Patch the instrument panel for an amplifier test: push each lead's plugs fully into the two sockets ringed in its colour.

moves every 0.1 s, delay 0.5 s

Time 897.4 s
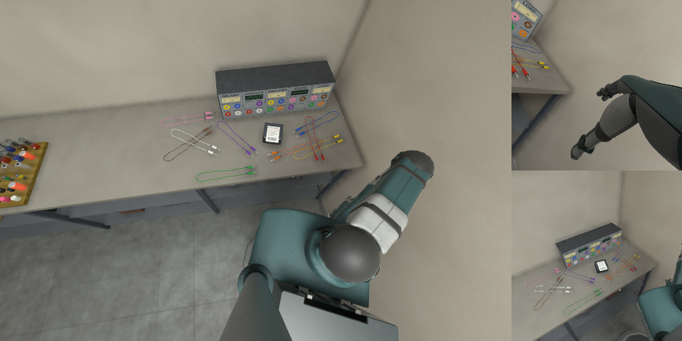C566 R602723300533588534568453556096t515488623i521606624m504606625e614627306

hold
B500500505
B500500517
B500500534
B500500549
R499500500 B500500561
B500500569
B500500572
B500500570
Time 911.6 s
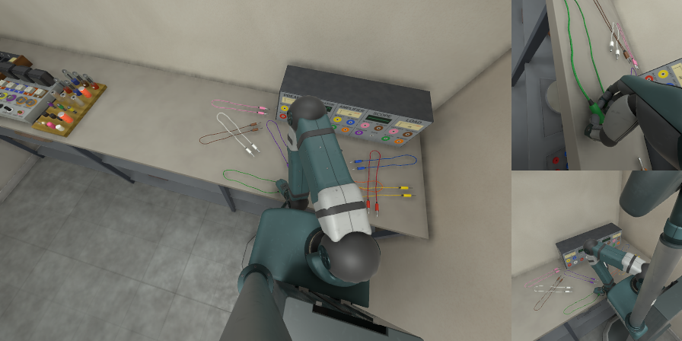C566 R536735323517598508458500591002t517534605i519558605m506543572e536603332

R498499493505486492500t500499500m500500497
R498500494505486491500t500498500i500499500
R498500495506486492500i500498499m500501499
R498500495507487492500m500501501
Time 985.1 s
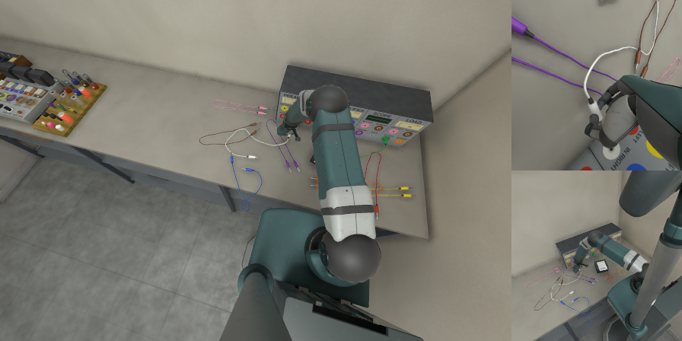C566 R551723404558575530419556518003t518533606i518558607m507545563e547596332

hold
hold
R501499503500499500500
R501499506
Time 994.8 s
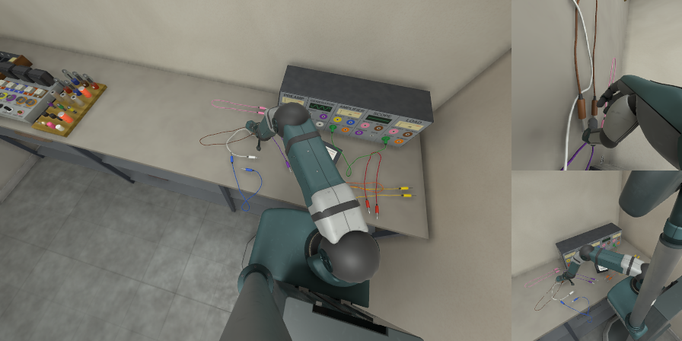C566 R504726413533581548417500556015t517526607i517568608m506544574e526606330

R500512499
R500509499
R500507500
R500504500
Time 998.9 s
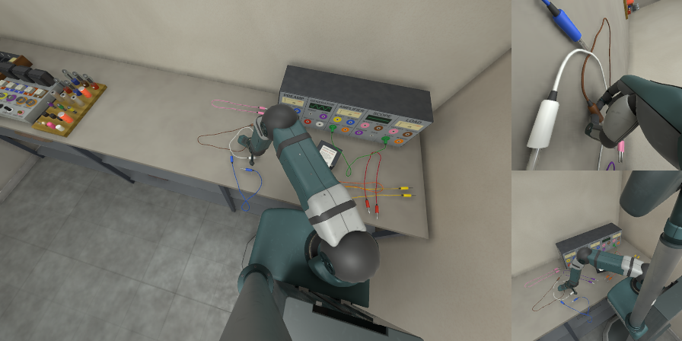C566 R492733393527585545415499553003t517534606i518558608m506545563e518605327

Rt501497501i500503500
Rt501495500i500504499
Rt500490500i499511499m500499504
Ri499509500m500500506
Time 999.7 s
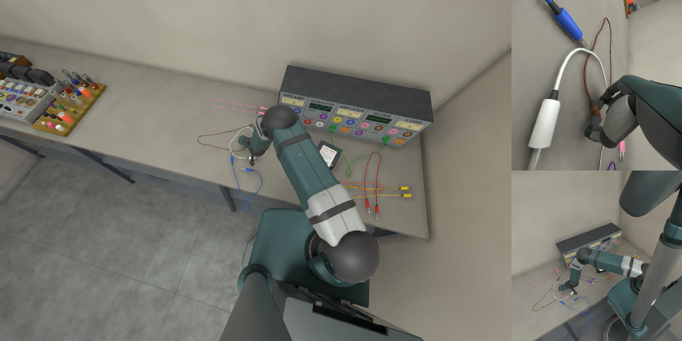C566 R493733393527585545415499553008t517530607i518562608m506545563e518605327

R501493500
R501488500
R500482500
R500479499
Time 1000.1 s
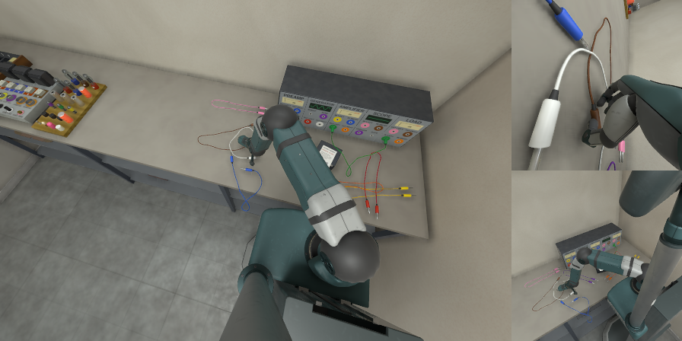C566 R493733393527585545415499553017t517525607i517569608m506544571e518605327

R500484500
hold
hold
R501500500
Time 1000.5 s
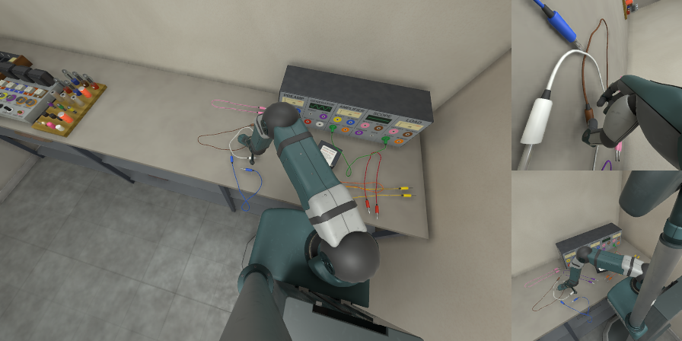C566 R493729393527585545415499553016t517525607i517569608m506543574e518601326

hold
R502500495499501501500
R505501485495505504500
R508502477492509506500
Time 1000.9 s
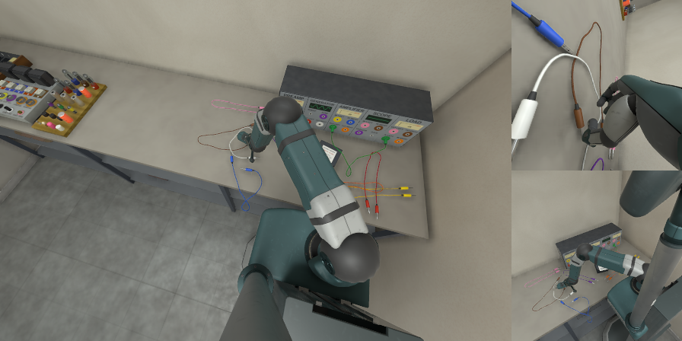C566 R493725393527585545415499553016t517525607i517569608m506543574e518597326

R510502475491512508500
R510503477491513509500
R509503478490514509500
R508503478490514509500
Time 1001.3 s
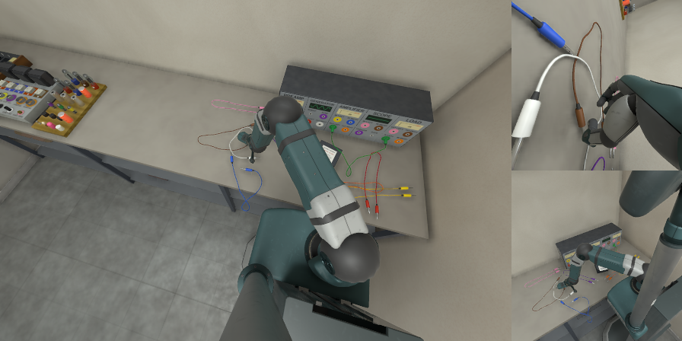C566 R493725392527586543416499554016t517525607i517569608m506543574e519597326

R509502478490514508500
R508502482492512507500
R504501490495507504500
hold
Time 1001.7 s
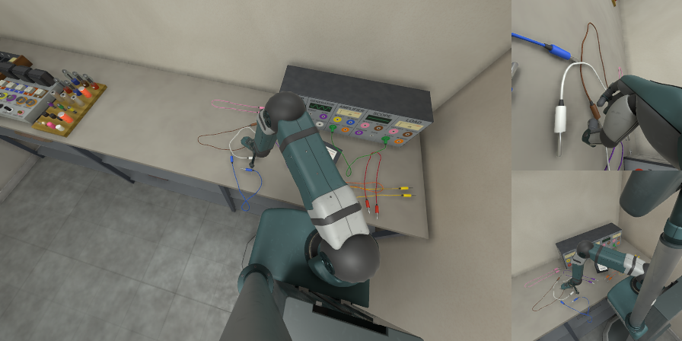C566 R497726381522594527427497568016t517525607i517569608m506543574e519593325

hold
R498506496
R495512493500499500500
R496514494
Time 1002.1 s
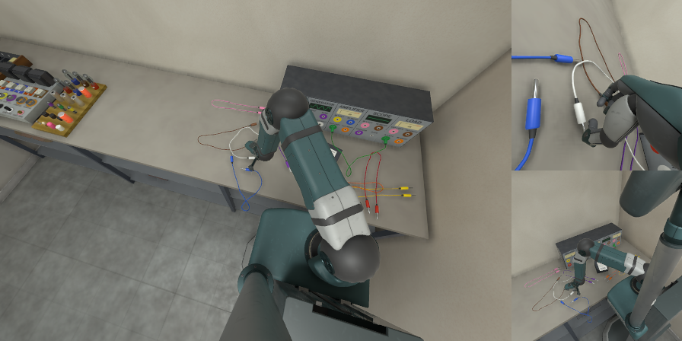C566 R500728372515598512441499581016t517525607i517569608m506543574e520590325

R498512498
R500510499500500500500
R500507500
R500504500
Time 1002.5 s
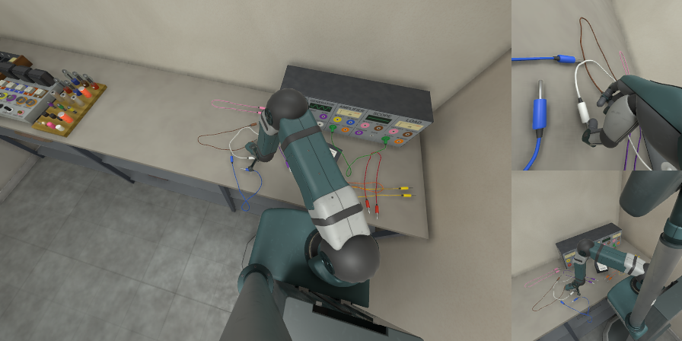C566 R499729371514598510441500581016t517525607i517569608m506543574e520590325

hold
hold
Rt501505500i500495500
hold
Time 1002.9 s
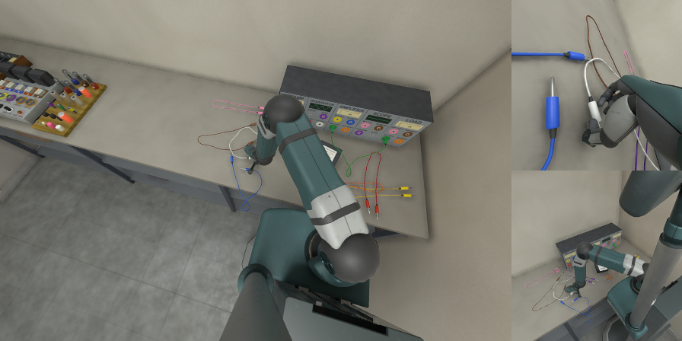C566 R498734370514598511440500580016t517525607i517569608m506543574e519596326

Ri500495500
Ri500495500
Rt500501500
Rt500498500i500499500
Rt500503497i501495497m500500499
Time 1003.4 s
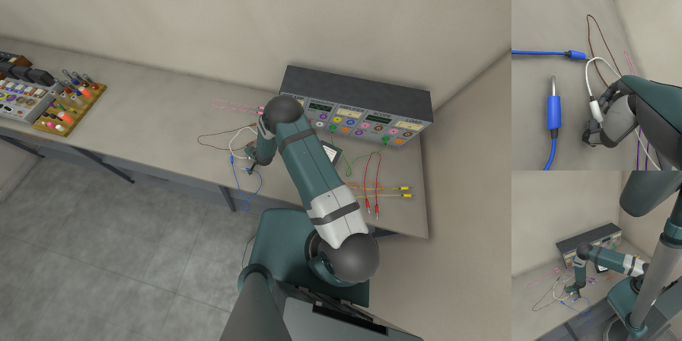C566 R498735370514598511440500580015t517526607i517568608m506543574e519596326

Rt501512494i502488494m500500497
Rt502517492i503484492
Rt501512495i502489495m500500497
Rt501508498i501493498m500500497
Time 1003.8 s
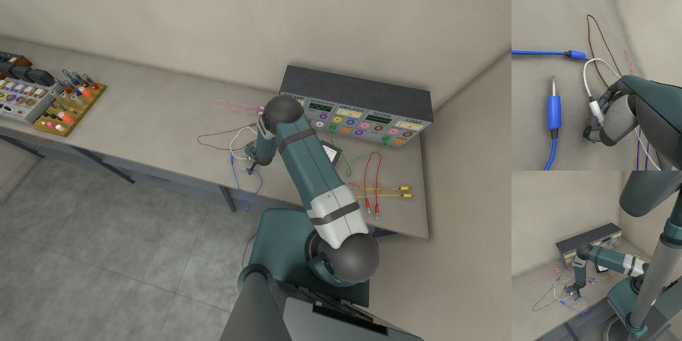C566 R498735370514598511440500580008t518530607i518562608m506543574e519596326

R500499500t501504499i499496499m500500497
R500499500502497498500t501501500i500499500m500500497
R500499500504492495500t501500500i500499500m500500497
R500500500506488493500t500499500i500499500
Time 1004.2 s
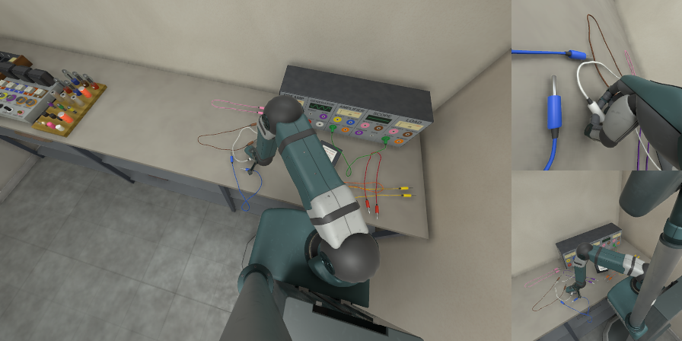C566 R498735370514598511440500580002t518533604i519558605m506543571e519596326

R499500500507487493500m500501499
R499500499508488493500m500501501
R500500499508488493500
R500500499508488493500i500499499m500500502
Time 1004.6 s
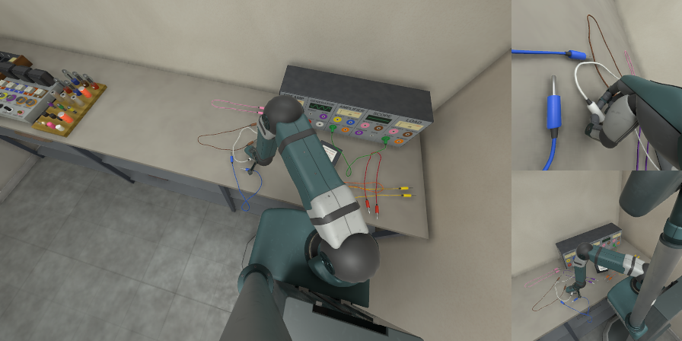C566 R498734370516598513438500578003t518533606i518559607m506543567e519596326

R500500499509488493500t500500499m500500502
R500500500510488493500m500500502
R500500500511489493500t500499500i500499500m500500502
R500499500508492495500t500501500
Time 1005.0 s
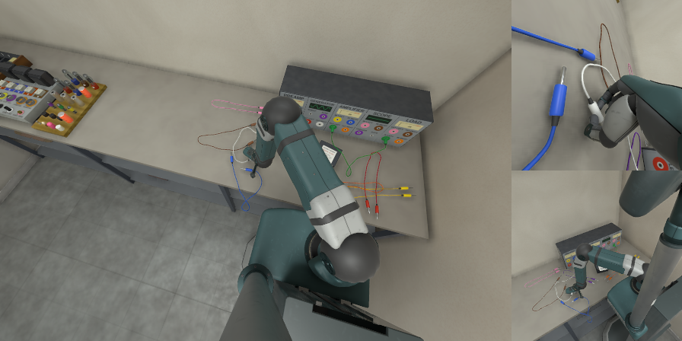C566 R498734370522594525426499568005t518532606i518560608m506544566e518597326

R500500499504496498500t500501500
Ri501497499
R500500500t500502500m500500499
R500500500500500500500
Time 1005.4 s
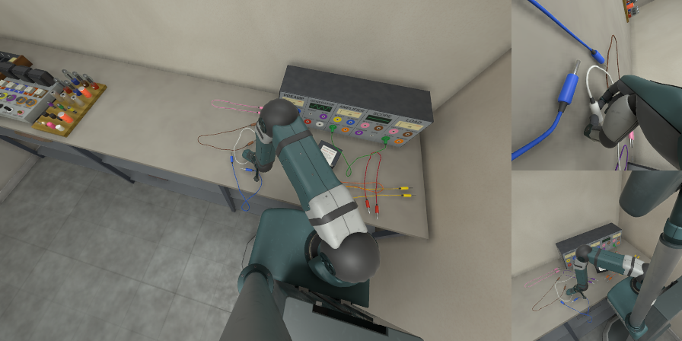C566 R499734371526586543415500552005t518532606i518560607m506544568e516600325

Rt500504498i500495498
R501501500t501507497i501493497m500500498
Rt501508496i501493496m500500497
Ri502492496m500500497
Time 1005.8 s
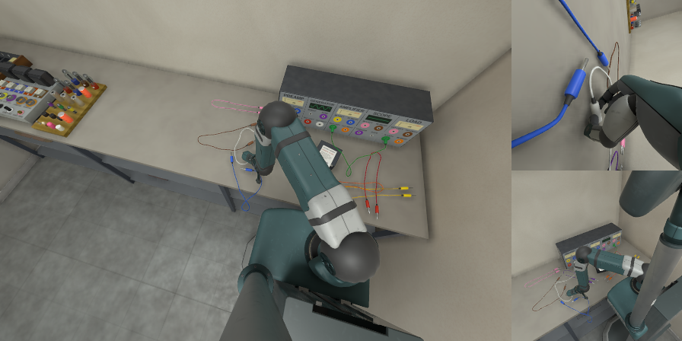C566 R498734371526583549412500547005t518532606i518560608m506544569e516600325

Ri501493497m500500497
Rm500501498
Rt501509496i501491496m500501498
R499497501t501512494i502489494
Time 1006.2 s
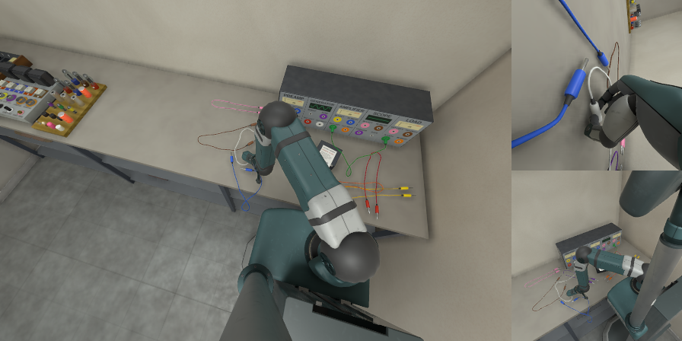C566 R498734371526583549412500547004t518533606i518558607m506544568e516600325

R499492501t501513493i502487493
R500485502t501513494i502488494
R501480503t501508496i500492496m500501499
R504476506500500498500t502507497i496494496
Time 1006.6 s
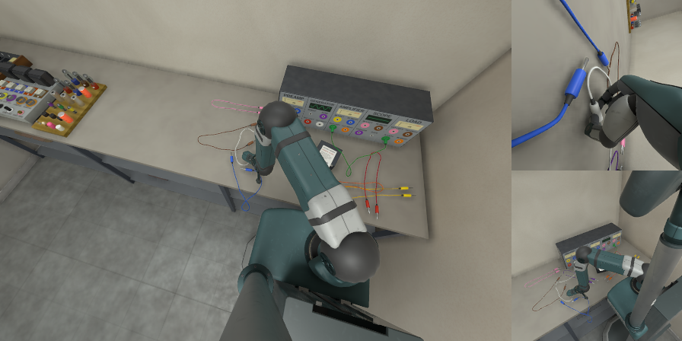C566 R499734371526583549412500547003t518533606i518558607m506544564e516600326

R508472510499498495500t503507497i501493496
R514468516498497492500
R521466521497497489500
R528466524496497488500t501508496i501492496
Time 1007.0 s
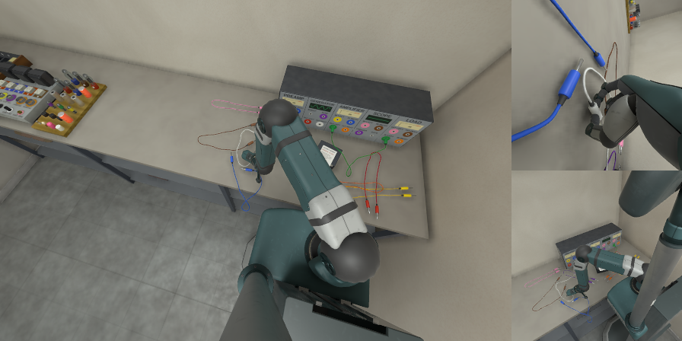C566 R498730371526583549412500547002t516534606i524557607m506545563e516597325

R534468525496497488500t501507496i501493496
R540474523495498488500
R546483520495498489500t501508496i502492496
R551493515494499489500t501510495i502490495
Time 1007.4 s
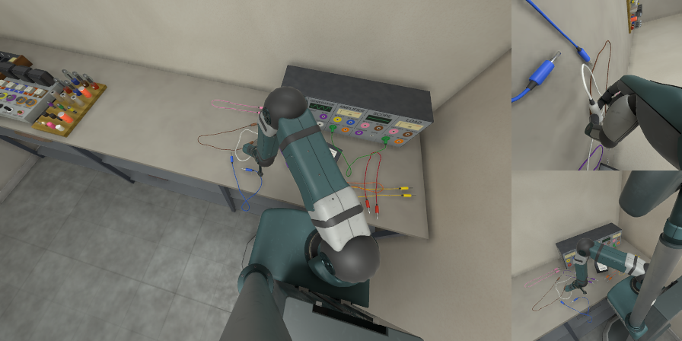C566 R502719375531582549411506545004t518533607i519558608m506546562e520586323

R553502511494499490500t501508496i502492496
R554508507493498490500t501510495i501490495
R554511506493498491500t501511494i501489494
R554512505493498492500t501513493i502487492
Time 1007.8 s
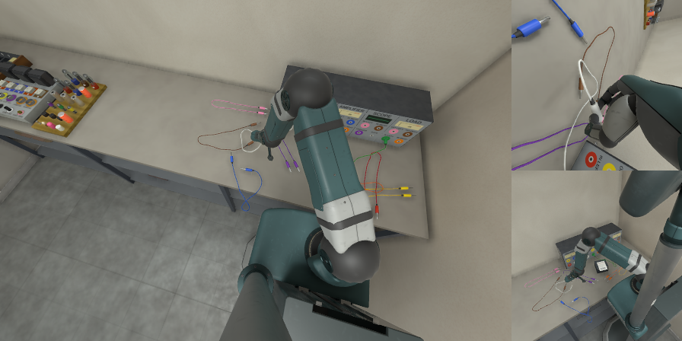C566 R515706385542578546412524540004t518533606i518558607m506546562e529574321

R554512506493498492500t502515492i503486492
R554511508492497493500t502513493i503488493
R554510510492497493500t502515492i502486491
R553510512492496494500t502516491i501485490
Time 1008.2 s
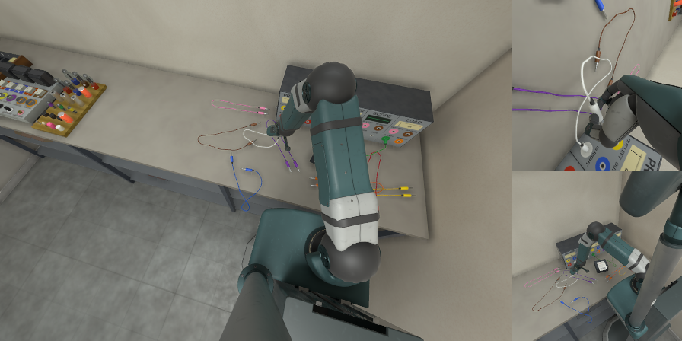C566 R537706390553575540416541535004t518533606i519558607m506546562e540573324

R552511513492496495500t502514493i498486492
R549512515492496496500t503515492i500485491
R544515518492495497500t503516491i502485490
R532519517494496498500
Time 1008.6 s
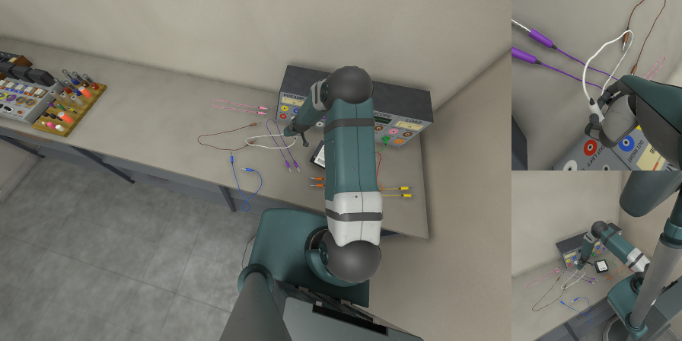C566 R559711393560572534420553527003t518534606i520558607m506546562e551579327

R518521515497498499500
R507516511
Rt502514493i503486492
R500501501t502513494i503488493
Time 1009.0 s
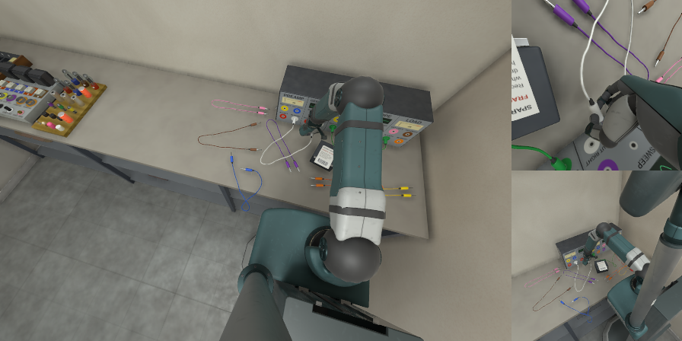C566 R581715398563572529423562516003t518534606i519558608m506546562e562588330

Rt501508496i502492495
Rt500507497i501493496
R500500502500499500500
R500500504499498500500
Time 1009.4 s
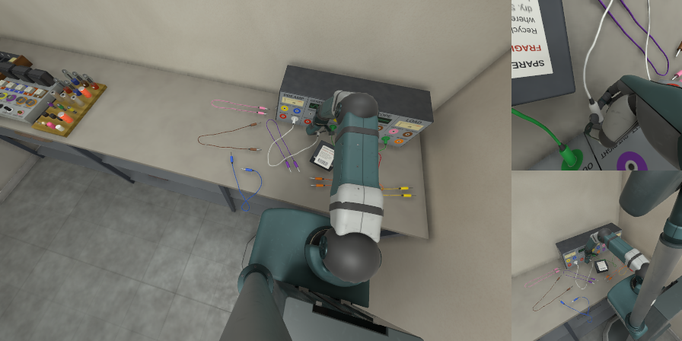C566 R590723404564572527424564509003t519534606i518558607m506546562e567601332

R501500506498498500500
R502501507
R502501507
R502500506
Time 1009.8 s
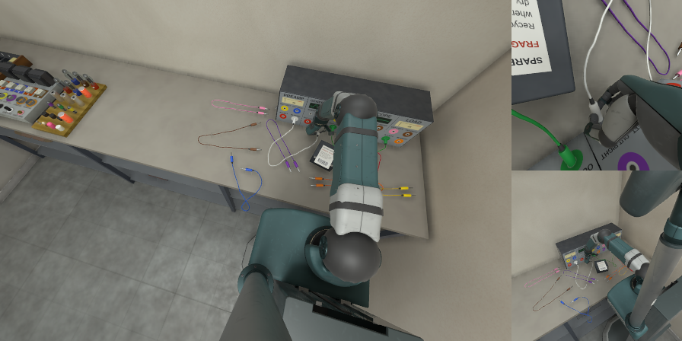C566 R590723405564572528424564509003t519534606i519558607m506546562e567601332

R501499504
hold
hold
hold
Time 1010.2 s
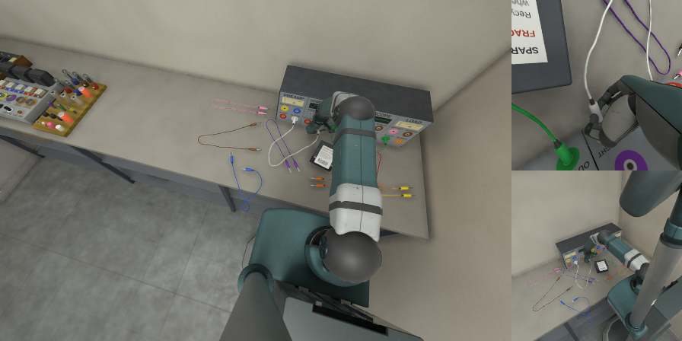C566 R590724407563572527424564506004t518533606i518558607m506546562e567604333

R501500503t501509496i502491496
R502500505501501500500i502491495
R502500506
R502500506
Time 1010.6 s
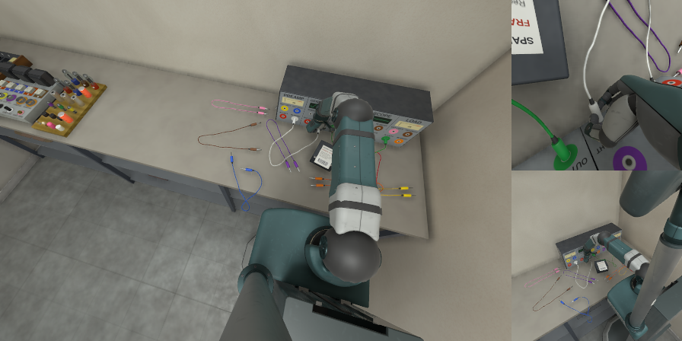C566 R591723409563572528424564506004t518533606i518558607m506546562e567606333

R502500507t501510495i502490495
R502500508t501512494i502488494
R502500506t501514493i502487492
Rt500516491i501485490
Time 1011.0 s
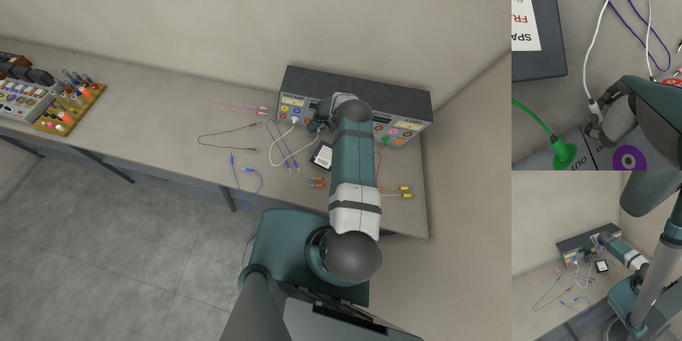C566 R591723410564572528424564507004t519533606i519558607m506546562e567606333

Rt500518490i501483489
Rt501520489i504482488
Rt501515492i503486492
R500499501t500505498i501495498
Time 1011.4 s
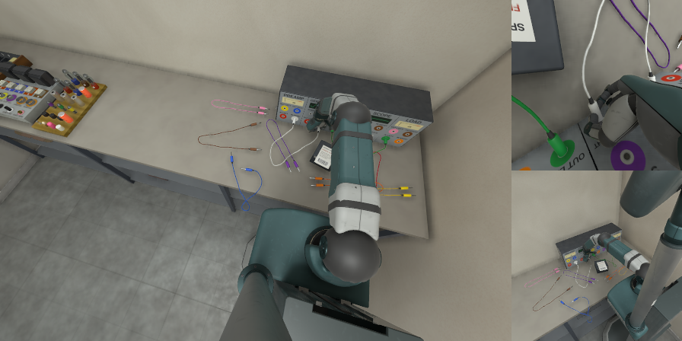C566 R591724412564572528424564507003t520533606i521557607m506546562e568609333

R500499500t500499500i500501500
Rt500497500i500503500
R500500499
R499500495
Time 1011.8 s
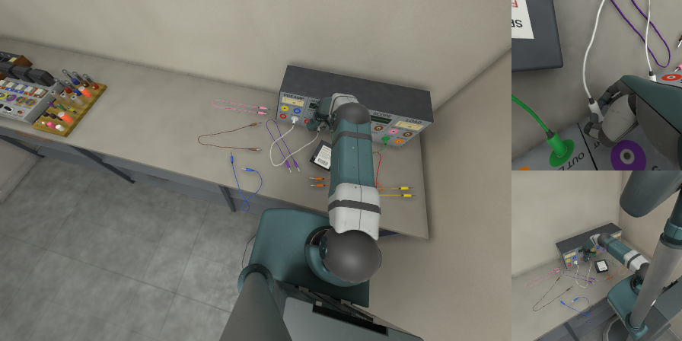C566 R592724412564572528424564507003t520534606i519557607m506546562e568609333

R497499491501501500500
R496499489t500501500
R496499489501501500500
R497500489
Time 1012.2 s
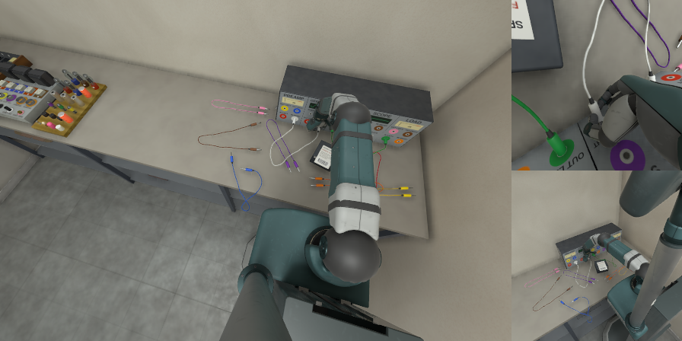C566 R591723412564572528424564507006t520532606i518560607m506546562e567609333

R497499491500501500500
R498500494500501500500t499500500i499501500m500499503
Rm500499506
Ri500502500
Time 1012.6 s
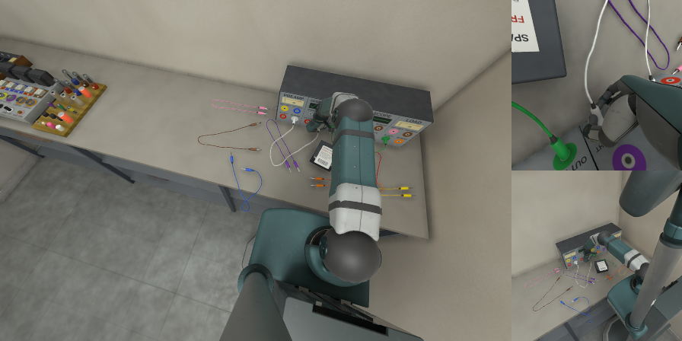C566 R590723409564572528424564509007t520531606i518561607m506546562e567604333

Rt499500500m500500506
Rt499505500i501496500m500499507
hold
hold
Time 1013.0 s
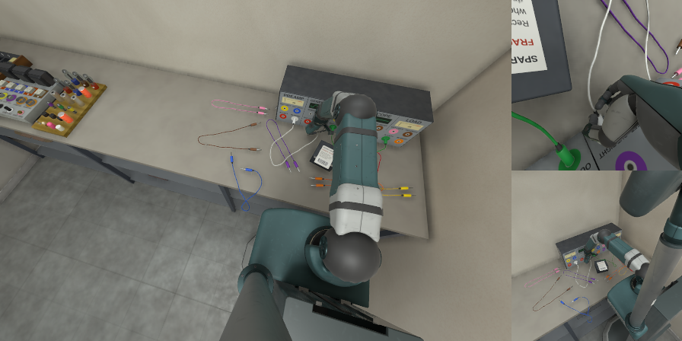C566 R589723405564572528424564510007t519532606i518561607m506545563e567601332

Ri500496500
Ri500496500
Rt500496500i500496500
Ri500498500
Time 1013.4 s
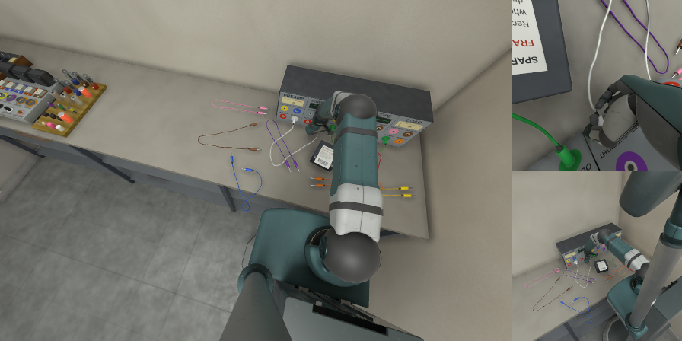C566 R589723405564572528424564510006t518532606i518562607m506544571e567601332

Rt500503498i500497498m500500499
Rt501510496i502493496m500500497
Rt501514494i502490494
Ri502489494m500500497
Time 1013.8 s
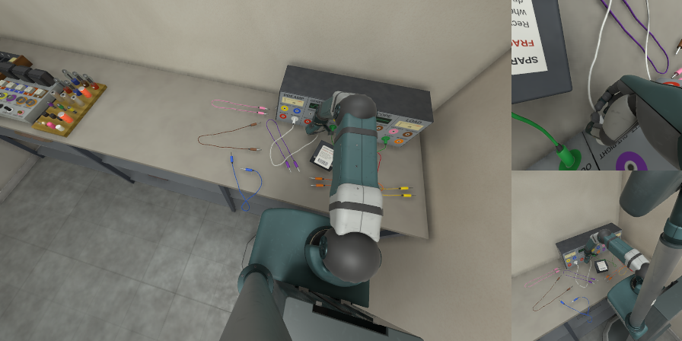C566 R589723405564572528424564510000t518536606i519556608m506543574e567601332

R501500503t501513493i501489493m500500497
R501500506m500500497
R502499509t501513493i502489493m500500497
R503499511m500500497
